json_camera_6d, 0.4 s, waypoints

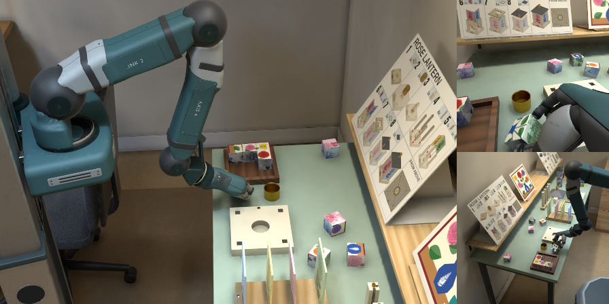R 32 97 1674, 27 24 93, 87 34 -34, 23, tips 15 19 124, 16 70 126, 7 44 69. Base. Camera 1129, -4 -80 -60
{"arm": {"position": [0.032, 0.097, 1.674], "rotation": [0.404, -0.907, 0.121, 0.874, 0.344, -0.342], "gripper": 0.023, "thumb": [0.015, 0.019, 0.124], "index": [0.016, 0.070, 0.126], "middle": [0.007, 0.044, 0.069]}, "base": [0.000, 0.000, 0.000]}

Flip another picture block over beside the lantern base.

{"arm": {"position": [0.028, 0.112, 1.669], "rotation": [0.394, -0.868, 0.302, 0.907, 0.316, -0.277], "gripper": 0.008, "thumb": [0.016, 0.024, 0.124], "index": [0.016, 0.065, 0.125], "middle": [0.006, 0.044, 0.069]}, "base": [0.000, 0.000, 0.000]}
